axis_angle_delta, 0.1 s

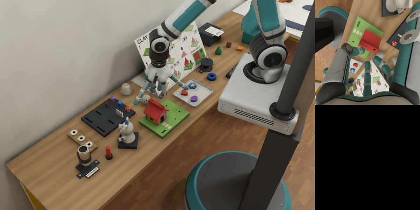R 419 211 187, 2 -1 -100, 78 -63 2, 33, tips 0 -24 146, 113 -36 129, 15 20 147, -15 20 146, -111 -36 131. Base. Camera -31 1097 1083, 33 -64 -70, -89 -46 0

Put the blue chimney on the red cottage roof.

position: 2.3 -0.2 0.2; rotation: 0.03 0.01 -1.00 15.5; gripper: 3.2; thumb: 0.0 0.0 0.0; index: -0.1 0.0 0.0; middle: 0.0 0.0 0.0; ring: 0.0 -0.1 0.0; little: -0.1 -0.1 -0.1
base: 0.0 0.0 0.0
